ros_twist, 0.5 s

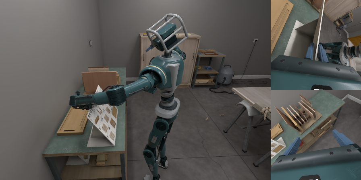R 326 -402 463, 71 0 -71, -1 -100 -1, 110. L 404 383 236, 5 -79 -61, -75 -43 50, 16. Base. Camera -244 1031 840, 40 -78 -49, -89 -45 0

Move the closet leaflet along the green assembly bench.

right_twist: {linear: {x: 0.000, y: 0.000, z: 0.000}, angular: {x: 0.00, y: 0.00, z: 0.00}}
right_gripper: {position: 0.110}
left_twist: {linear: {x: 0.001, y: 0.000, z: 0.000}, angular: {x: 0.00, y: 0.00, z: 0.00}}
left_gripper: {position: 0.000}
cmd_vel: {linear: {x: 0.000, y: 0.000}, angular: {z: 0.000}}
